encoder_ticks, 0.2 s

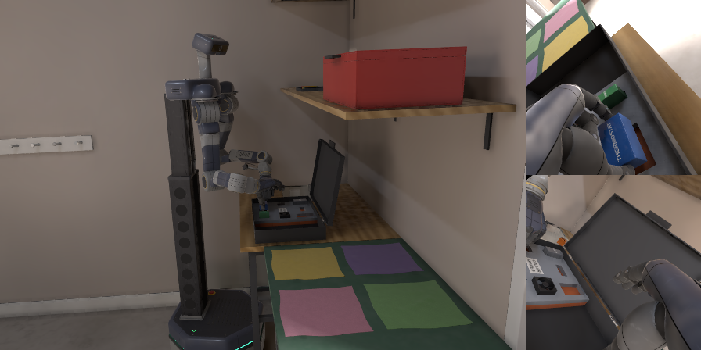R joints 57 9 1 89 70 -115 -92, 354 -302 202, 29 44 -85, 47 70 53, 96, tips 15 -12 123, 21 106 124, 4 106 125, -13 107 122, -28 104 102. L joints -10 -10 -14 100 30 -71 -60, 284 -11 81, -3 -1 -100, -18 98 0, 36, tips 14 -12 125, 15 -81 125, 6 -45 63, -10 -43 56, -22 -42 51. Torso joints 740. Base. Camera 544 -1938 721, -13 96 -25, 99 12 -4
2697,2147,2057,3056,2846,739,1004,96,15,-12,123,21,106,124,4,106,125,-13,107,122,-28,104,102,1930,1929,1890,3184,2393,1241,1360,36,14,-12,125,15,-81,125,6,-45,63,-10,-43,56,-22,-42,51,740,0,0,2048

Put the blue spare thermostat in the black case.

2697,2147,2057,3056,2846,739,1004,96,15,-12,123,21,106,124,4,106,125,-13,107,122,-28,104,102,1931,1928,1891,3173,2397,1252,1351,21,15,-27,123,16,-67,123,6,-44,64,-10,-43,56,-21,-41,51,740,0,0,2048
